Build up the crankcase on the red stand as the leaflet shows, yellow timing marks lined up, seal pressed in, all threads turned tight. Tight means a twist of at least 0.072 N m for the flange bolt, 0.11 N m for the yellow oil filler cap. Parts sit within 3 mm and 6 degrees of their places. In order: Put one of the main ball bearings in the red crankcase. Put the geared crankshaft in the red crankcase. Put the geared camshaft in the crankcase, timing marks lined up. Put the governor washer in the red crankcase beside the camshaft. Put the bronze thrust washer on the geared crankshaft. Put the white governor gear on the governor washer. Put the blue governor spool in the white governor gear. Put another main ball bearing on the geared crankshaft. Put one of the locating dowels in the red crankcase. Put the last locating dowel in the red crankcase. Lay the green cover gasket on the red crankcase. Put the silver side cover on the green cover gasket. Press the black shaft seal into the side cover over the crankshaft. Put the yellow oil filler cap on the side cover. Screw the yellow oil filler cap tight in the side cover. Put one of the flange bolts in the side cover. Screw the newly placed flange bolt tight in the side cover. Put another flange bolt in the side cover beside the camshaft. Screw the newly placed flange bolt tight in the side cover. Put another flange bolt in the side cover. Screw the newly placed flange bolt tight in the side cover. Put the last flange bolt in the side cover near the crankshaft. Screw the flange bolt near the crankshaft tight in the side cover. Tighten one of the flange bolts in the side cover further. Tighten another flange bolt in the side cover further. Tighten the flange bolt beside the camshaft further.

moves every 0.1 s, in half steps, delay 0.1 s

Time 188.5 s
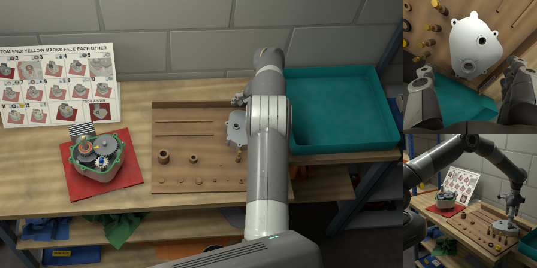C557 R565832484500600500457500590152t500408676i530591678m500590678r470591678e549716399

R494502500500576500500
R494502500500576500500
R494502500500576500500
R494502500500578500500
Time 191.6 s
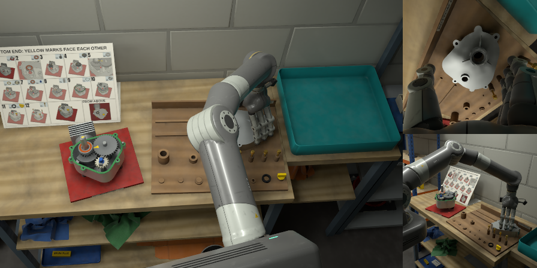C557 R559840485500600500558500418152t500408676i530591678m500590678r470591678e520734402

R502530501
R500528500
R500522500
R500512500
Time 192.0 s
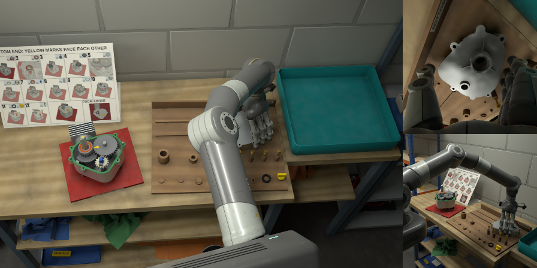C557 R559847485500600500557500418152t500408676i530591678m500590678r470591678e520738403

hold
hold
Rt500504500i500495500m500496500r500496500
Rt500512500i500487500m500488500r500488500
Rt500512500i500488500r500489500
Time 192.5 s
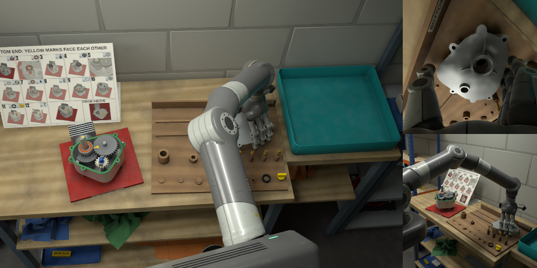C557 R559848485500600500558500418152t500411676i530587678m500587679r470587679e520738404

Rt500510499m500490499r500490499
Rt500503502i500498501m500499501r500500501
Rt500517506i500491503m500493503r500493503
Rt500532507i500483504m500485504r500485504
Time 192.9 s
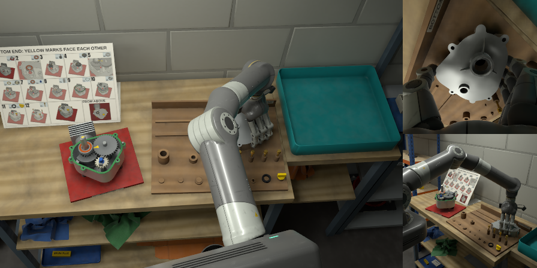C557 R559848485500600501557500418143t500416676i530582678m500582678r470581678e520738404

Rt500535506i500480504m500482504r500482504
Rt500536503i500478503m500479503r500480503
Rt500536503
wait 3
R498494499
R498486499
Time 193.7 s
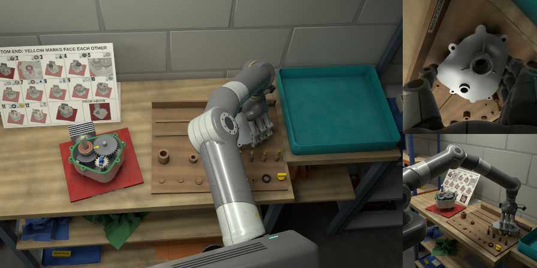C557 R559848485500600501557501418139t500418677i530580678m500580679r470580679e520738403

R500476500
R502466501
R500460500
R500456500
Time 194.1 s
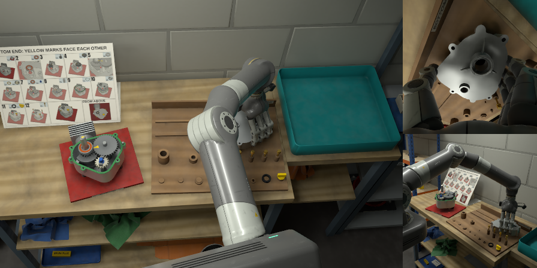C557 R559843485500600501558501418139t500418677i530580678m500580679r470580679e520735402

R501470498
hold
hold
hold
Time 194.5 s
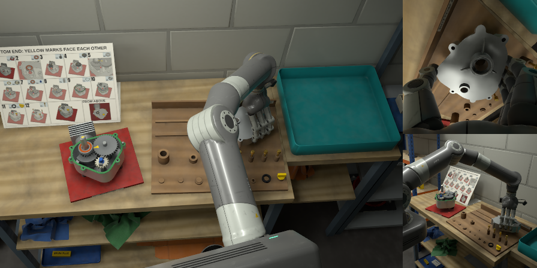C557 R559839485500600501558501418139t500418677i530580678m500580679r470580679e520733402

R501472498
R501448498
R500424500
R494410498498498499500
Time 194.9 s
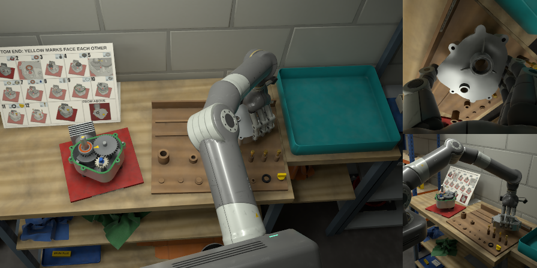C557 R559832485500600501557501418139t500418677i530580678m500580679r470580679e520728400

R479396494498486499500e488454474
R456396486498472499500e480446466
R426416474498454499500
R403442467498438499500
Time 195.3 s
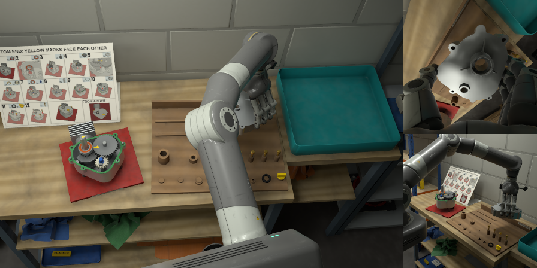C557 R552811483500600501569500428139t500418677i530580678m500580679r470580679e516716392

R390464464498430499500
R386476463498428499500
R384480460498428501500
R386480461499428502500
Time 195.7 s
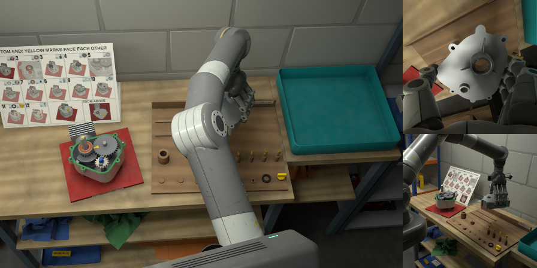C557 R528805475500600500596500474139t500418677i530580678m500580679r470580679e508705381

R388480461500428500500
R386480461498428499500
R386480461498428499500
R386480461498428501500
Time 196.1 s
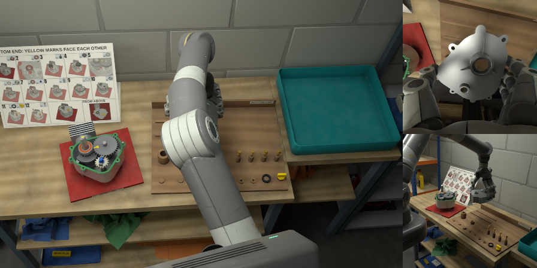C557 R503802466500600500595500530139t500418677i530580678m500580679r470580679e504699372

R388478461499428502500
R388478461499430502500
R388480461500430500500e477500479
R388482461500428500500
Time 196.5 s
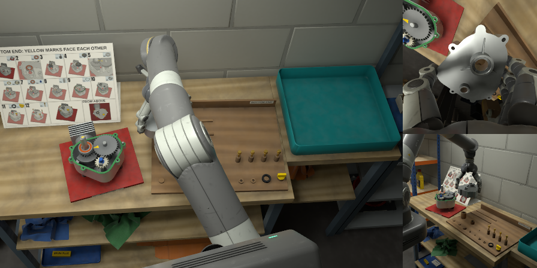C557 R478798458499600500565500576139t500418677i530580678m500580679r470580679e500697366

R386480461498428501500
R388480461498430501500
R394482465500432500500
R396482463502434501500
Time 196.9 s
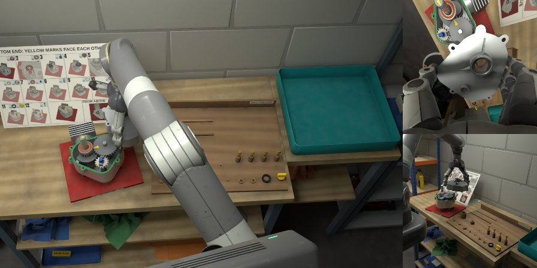C557 R453795449500600499514501599139t500418677i530580678m500580679r470580679e496700365

R408486467499440502500
R426494474499452502500
R450504484499468502500
R468510487499480502500
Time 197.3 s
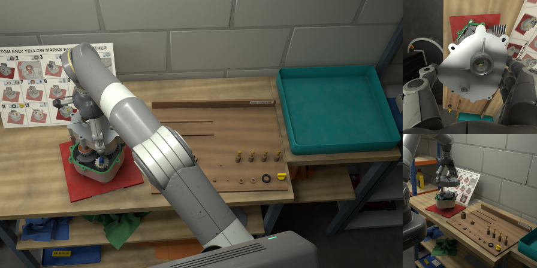C557 R434794443500600499472501596139t500418677i530580678m500580679r470580679e491705365

R485504494502490501500
hold
hold
hold
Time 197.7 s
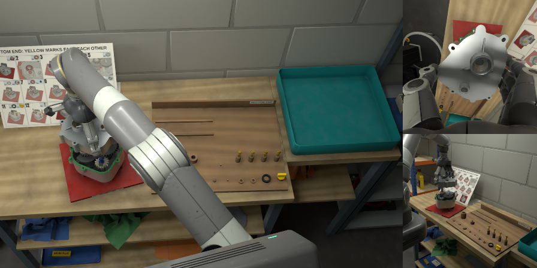C557 R431796442500600499465501594139t500418677i530580678m500580679r470580679e490706365

hold
hold
hold
R501504496
R502514494
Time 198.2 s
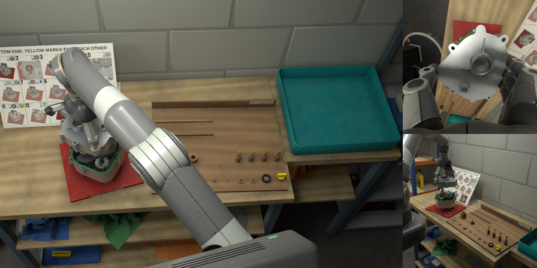C557 R431796442500600499465501594139t500418677i530580678m500580679r470580679e490705365

R501516496
R501512498
R502514499
R501518498
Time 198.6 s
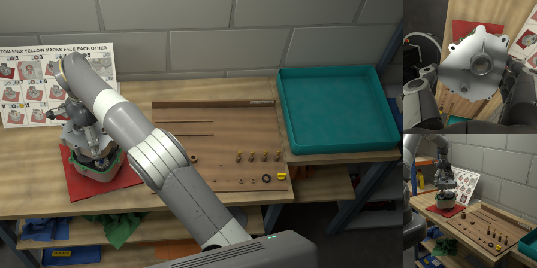C557 R431800441500600499465501594139t500418677i530580678m500580679r470580679e489706366

R500524500
R500530500
R502528501
R502522499
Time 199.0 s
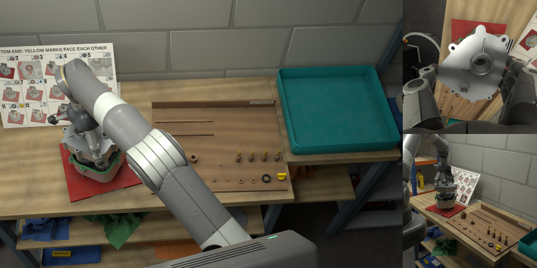C557 R431808441500600499465501594139t500418677i530580678m500580679r470580679e488709367

R501514498
R501512498
R500514500
R502518501
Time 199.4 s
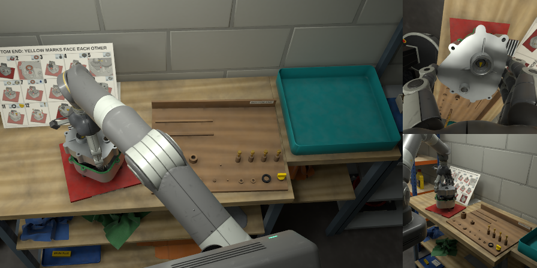C557 R431812441500600499465501594139t500418677i530580678m500580679r470580679e488710367

R502520499
R502518499
R500508500501500502500
R500498500
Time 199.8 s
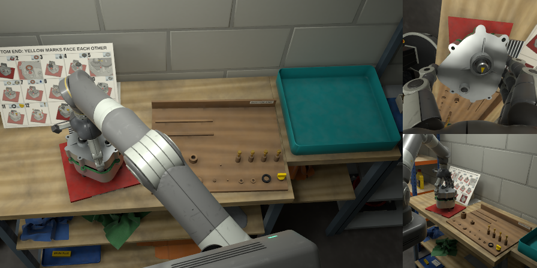C557 R431818441500600499465501594139t500418677i530580678m500580679r470580679e487712368

hold
hold
hold
hold
hold
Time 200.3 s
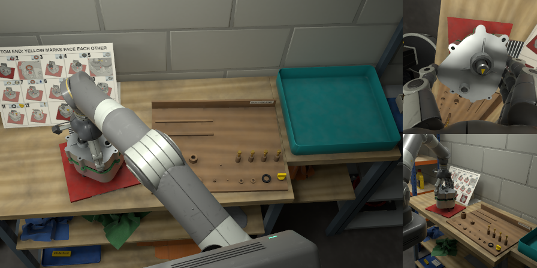C557 R431818441499600499465500594139t500418677i530580678m500580679r470580679e487711368

hold
R502500501
R502504501
R501504498
R501502498
R501502498
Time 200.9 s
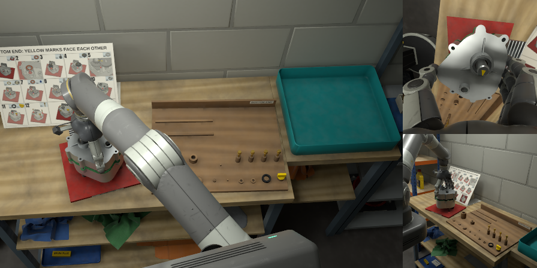C557 R431819441499600499465501594139t500418677i530580678m500580679r470580679e487712368

R502502501
hold
hold
hold
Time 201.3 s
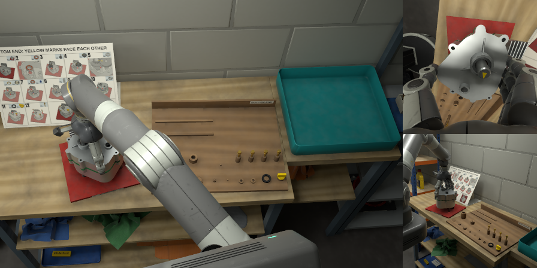C557 R431821441499600499465501594139t500418677i530580678m500580679r470580679e487713369

hold
hold
R500496500
R500498500
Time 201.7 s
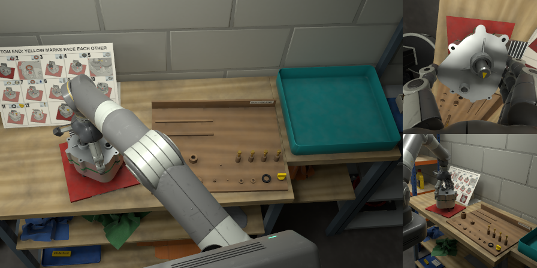C557 R431821441499600499465500594139t500418677i530580678m500580679r470580679e487713369

R501500498
hold
R502498501
R502498501
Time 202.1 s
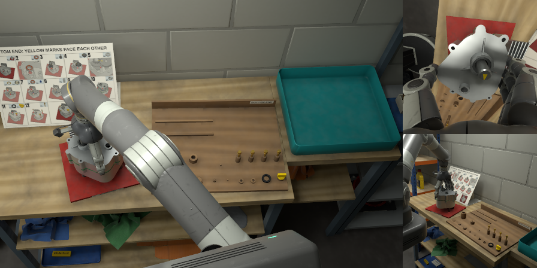C557 R431822441499600499465500594139t500418677i530580678m500580679r470580679e486713369

hold
R504498501t500535502i500481502m500482502r500481502
hold
hold
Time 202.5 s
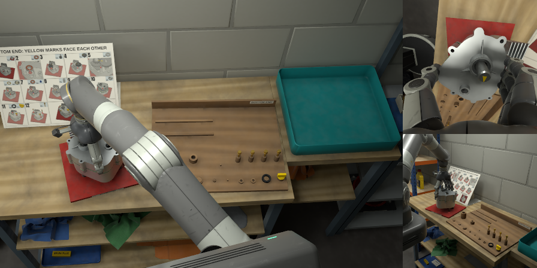C557 R430822440499600499466500594130t500423678i530575679m500576679r470577679e486713369

hold
hold
hold
R508504502t500522502i500488502m500488502r500488502
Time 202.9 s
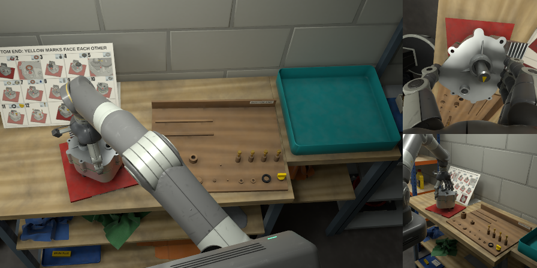C557 R430822441499600500467500594131t500423678i530575678m500577679r470577679e486713368

Rt500506501i500497501m500497501r500497501
Rt500500501i500501500m500501500r500501500
Rt500499500i500502500m500502500r500502500
Rt500497500i500504500m500503500r500503500
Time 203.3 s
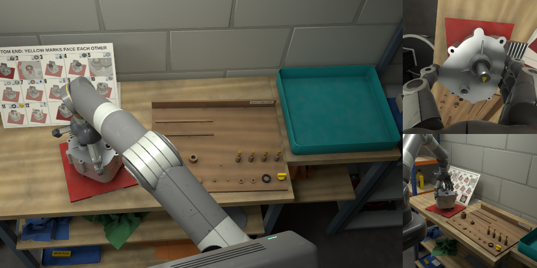C557 R431822441499600500467499594136t500420677i530578678m500579678r470580678e486713368

Rt500491500i500511500m500510500r500509500
Ri500507501m500507501
Rt500493500i500505500m500505500
hold
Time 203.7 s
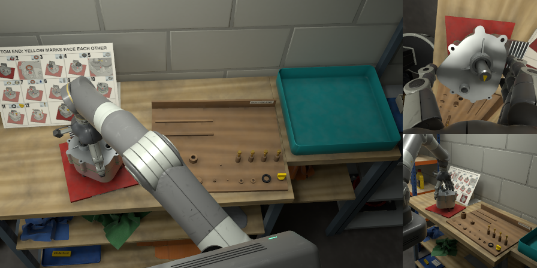C557 R431822441499600500466500594152t500411677i530589678m500590678r470589678e486713369

R501500498498500499500i500501500
R501496498
R500488500
R500476500
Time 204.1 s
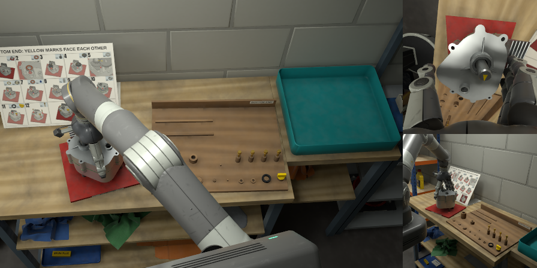C557 R431822441499600499466501594152t500408676i530590678m500590678r470589678e486713369

R502462501e501486490
R502454501
R499448498
R501448498
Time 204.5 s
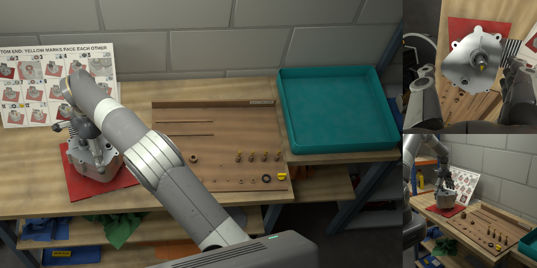C557 R431813441499600499466501594152t500408676i530590678m500590678r470589678e487709367

R502456501
R499470502
R500486500
hold
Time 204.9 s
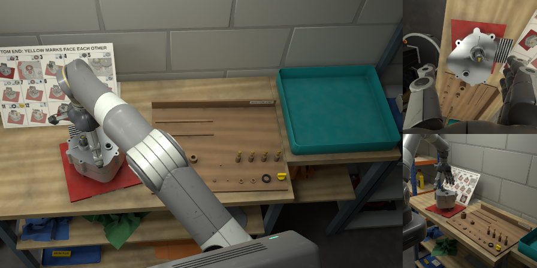C557 R431805441499600499466500594152t500408676i530590678m500590678r470589678e489707366

hold
hold
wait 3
R500490500
R500482500
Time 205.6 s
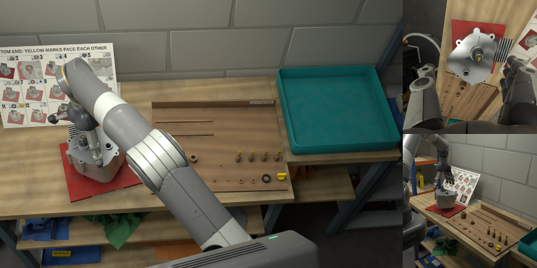C557 R431804441499600499466501594152t500408676i530590678m500590678r470589678e489707366

R500486500
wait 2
Rr500501500
Ri500506498r500506498
Ri500517492r500516492
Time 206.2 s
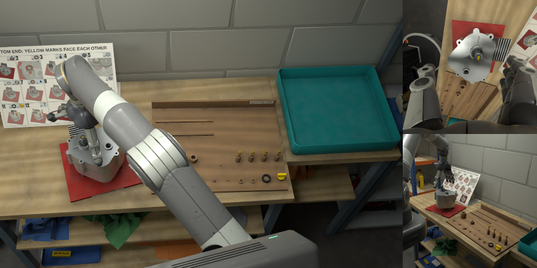C557 R431802441499600499466501594152t500408676i530590678m500590678r470590678e489706365

Ri500524486m500501500r500523487
Ri500519488r500522486
Ri500516489r500516489
Ri500511492r500511492
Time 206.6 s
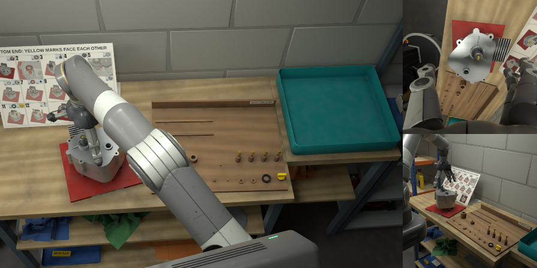C557 R431802441499600499466501594152t500408676i530614665m500591678r470615665e489706365

Ri500508493r500507495
Rr500505496
R504500499t500504499m500495500
R523506498500510500500t500511499m500488500
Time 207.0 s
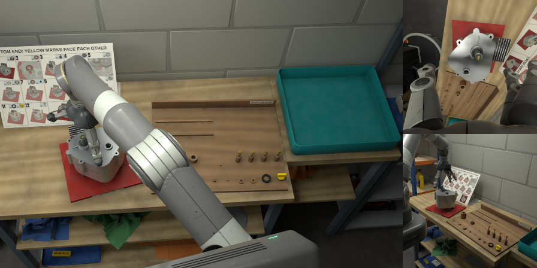C557 R431802441499600499466501594152t500408677i530623657m500590678r470624657e489706365

R542512499500520500500t500510499m500489500
R552514498500526500500t500510499m500490499
R557516497500528500500t500508499m500490499
R559516495500528500500t500507500m500489500
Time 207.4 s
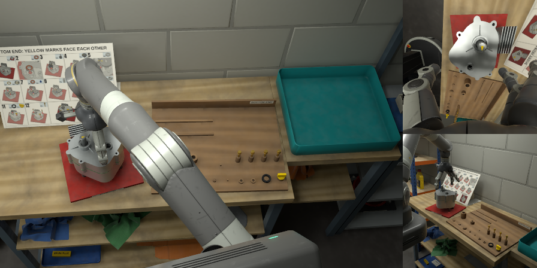C557 R440805440499600499481501598131t500421676i530624657m500575678r470625657e493701363

R559516495500528500500t500507500m500488500
R559518495501528498500t500507500m500488500
R559518497501528498500t500507500m500488500
R559518495500528500500t500508500m500488500
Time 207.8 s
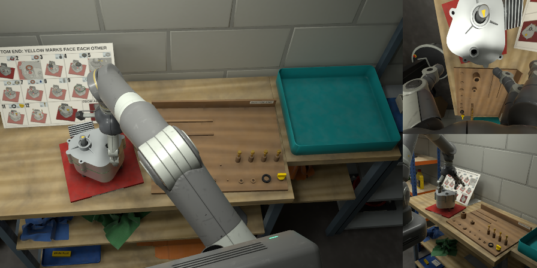C557 R454809440499600500503500600108t500430676i530624657m500560678r470625657e496696361

R561516498500528500500t500508500m500488500
R559516497498528499500t500509500m500488495
R557516497500528500500t500509500m500488489
R557516497500530500500t500510499m500487483
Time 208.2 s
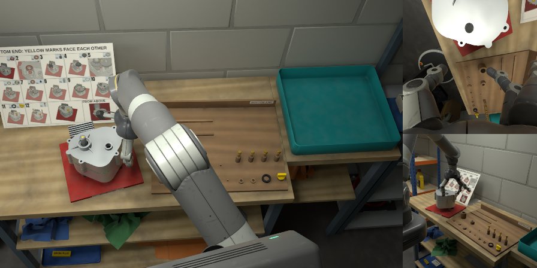C557 R467813439499600500525501597083t500438676i530624657m500544675r470625657e500693360

R559516495501530498500t500510500m500489488
R561518498501528498500t500510499m500497494e504494495
R559518497500528500500t500512491m500497498
R559516495500528500500t500512487
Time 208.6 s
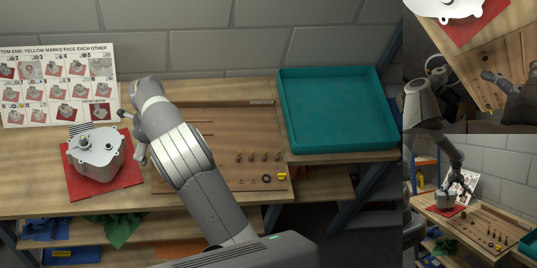C557 R480817439499600500546500589060t500450675i530624657m500533661r470625657e502691360

R561516498500528500500t500512484
R559518497500528500500t500511492m500497499r500499501
R557518497501528498500t500508501i500498502m500487495r500495504
R557518495501528498500t500497502i500501500m500500501r500499500
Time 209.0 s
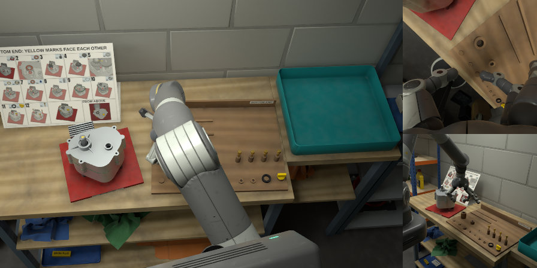C557 R493821438499600501564500576040t500466660i530624657m500529659r470624657e504690360

R559516495498528499500t500498497i500501500m500504501r500501499
R561516498500528500500t500499496m500506502
R559518497500528500500t500502497
R557518497500528500500t500501500i500499501m500494498r500499501
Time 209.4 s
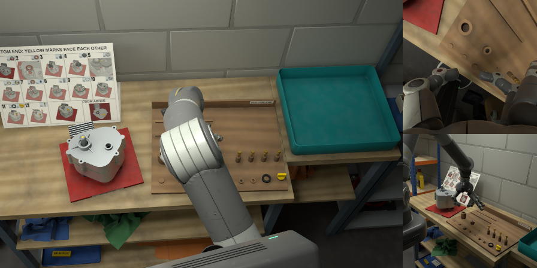C557 R506824437499600500580500561041t500466658i530625657m500530660r470625657e506690363

R559518497500528500500t500508497i500495504m500484493r500493506
R559516497500528500500t500501500i500499500m500502501r500501500
R559516495501528498500i500502498
R559516495501528498500
